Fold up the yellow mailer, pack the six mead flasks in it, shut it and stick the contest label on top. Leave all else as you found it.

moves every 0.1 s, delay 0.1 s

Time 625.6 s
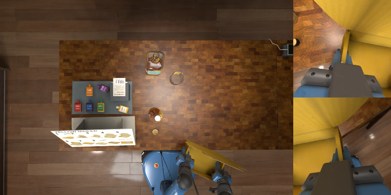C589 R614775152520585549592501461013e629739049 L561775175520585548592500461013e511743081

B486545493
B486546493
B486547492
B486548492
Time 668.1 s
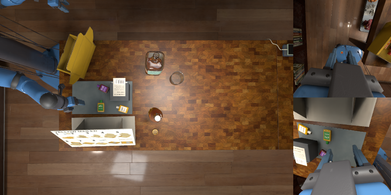C589 R401761242522597488407517468066e327741275 L380766390520598500499500400035e296742390

R553512494509516510500
R535515497507511511500
R517518499504506509500
R506520500502503505500
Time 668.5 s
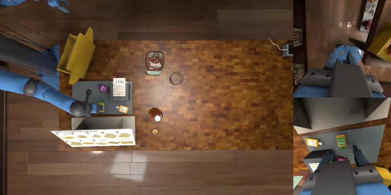C589 R427767238504600498400504497066e352731266 L381766390520598500499500400035e296742390

R501519500
R499512500
hold
hold
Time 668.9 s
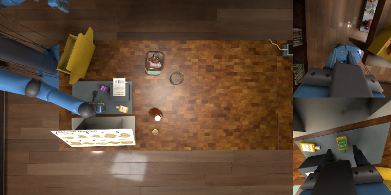C589 R428775238500600500400500500066e354729265 L380766390520598500499500400035e296742390

R501500500
R500502500
R500513500
R499525501
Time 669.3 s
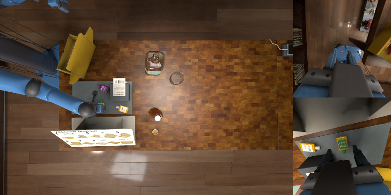C589 R428775238500600500400500500066e354729265 L380766390520598500499500400035e296742390

R499528501
R500524500
R500518500
R500512500
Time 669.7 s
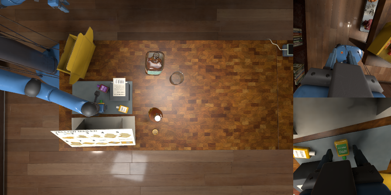C589 R428786238500600500400500500066e353730266 L380766390520598500499500400035e296742390

R500506500
hold
hold
R499500500500499500471
hold
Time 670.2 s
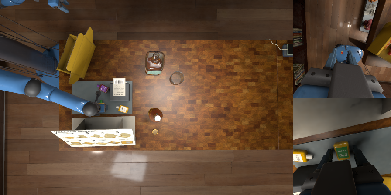C589 R428790238500600500400500500066e353730266 L380766390520598500499500400035e296742390

R500499500
hold
hold
hold
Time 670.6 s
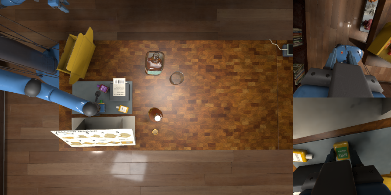C589 R428790238500600500400500499043e353730266 L380766390520598500499500400035e296742390

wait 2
R500478500500500500490
R500456500
R499447500499500498500
R495450501498500495500
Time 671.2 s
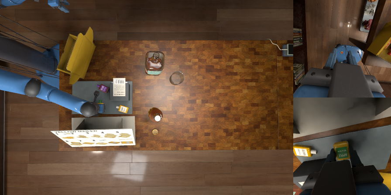C589 R428783238500600500400500499043e353730266 L380766390520598500499500400035e296742390

R480466503496497491500
R463484504494494487500
R453491507493492486500
R445491512493490486500
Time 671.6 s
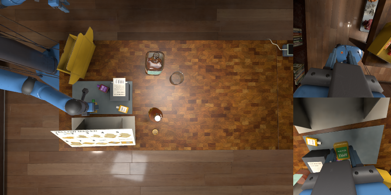C589 R420765239515599494401514494043e342736269 L381766390520598500499500400035e296742390

R441491519493489488500
R442494528495487494500
R445497537498485501500
R451500548503483505500
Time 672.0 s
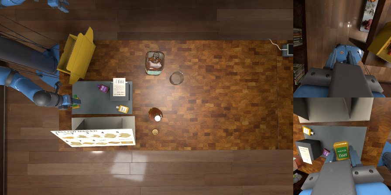C589 R395762247533594489408529475043e311743281 L380766390520598500499500400035e296742390

R460501556507482506500
R471501563509480504500
R483500568509478501500
R497498570509478496500
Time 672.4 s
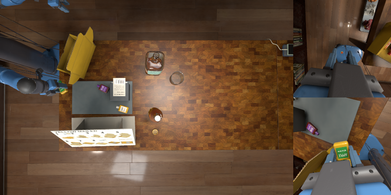C589 R377762271527596504416526452043e292741287 L380766390520598500499500400035e296742390

R508497570507480491500
R517497568504481488500
R524499565500481489500
R528505561493481495500
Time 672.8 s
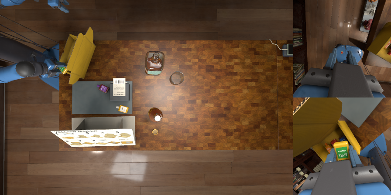C589 R379761301534592521438539432043e287740279 L380766390520598500499500400035e296742390

R529510558488482502500
R526515552485483511500
R520517542485484516500
R513513530490488512500
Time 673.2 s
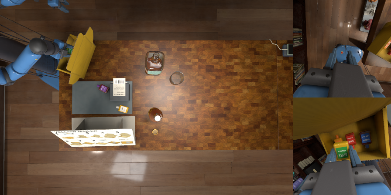C589 R390766326526596514459524412043e312743283 L380766390520598500499500400035e296742390

R507507518496493506500
R502503507
hold
R499499499501500500500
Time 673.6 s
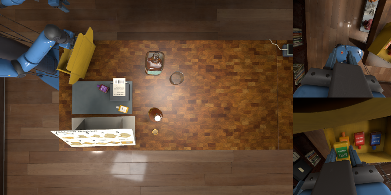C589 R395770335512599507468511406043e324741292 L381766391520598499499500400035e296742390

hold
hold
hold
R500503500499500501500
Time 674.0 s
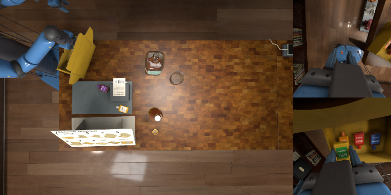C589 R394770335512599508468511406043e324741291 L380766390520598500499500400035e296742390

R498518499496500506500
R497532498494500510500
R498531498495500508500
R499523499498500504500
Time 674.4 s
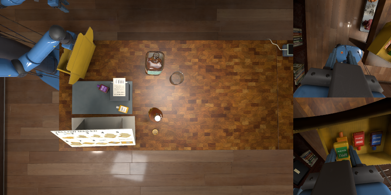C589 R394778335504600502467503406043e326741293 L380766390520598500499500400035e296742390

R499515500
R499510500500500500514
R499505500500500500510
hold
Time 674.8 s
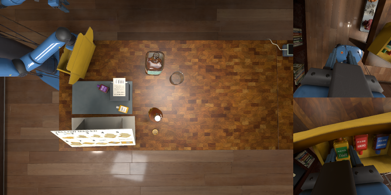C589 R394786335500600500467500406043e327741293 L380766390520598500499500400035e296742390

hold
hold
hold
hold
